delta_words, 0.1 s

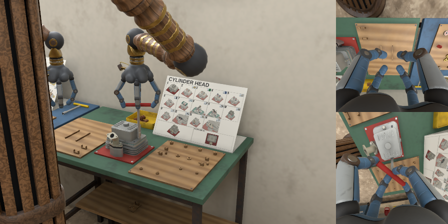R -128 583 1586, 0 100 0, 100 0 2, 103, tips 0 -61 178, 14 0 178, 0 62 178, -13 0 178. L -494 618 1709, 0 100 0, -96 0 -28, 46, tips 0 33 179, 33 0 179, 0 -33 179, -33 0 179. Base. Camera 807, 0 36 93, 100 0 0

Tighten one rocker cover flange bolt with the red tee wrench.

R left 1 near 1 cw 25 close 15t499530491i467500475m500459487r535500474 L right 0 tipaway 0 open 1t500500500i501500500m500500500r500500500 B500500500
